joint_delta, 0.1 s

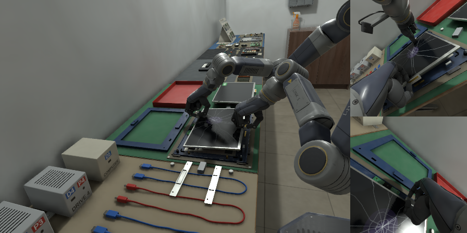R joints 16 47 -57 77 17 -77 40, 597 -76 25, -5 0 -100, 100 -1 -5, 0, tips 18 37 106, 19 59 108, 7 45 63, -10 43 56, -22 42 51. L joints 27 35 -89 114 -1 -96 67, 404 17 36, 5 -1 -100, -100 0 -5, 0, tips 18 -38 107, 19 -58 108, 7 -45 63, -10 -43 56, -22 -41 51. Torso joints 550. Base. Camera 362 758 444, 34 -84 -42, -94 -33 -10

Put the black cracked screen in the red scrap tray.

R506527501509525477496499t505529475i508468472m500500500r500500500l501499501 L452524551507521462495500t505471473i508531472m500500500r500500500l500500500
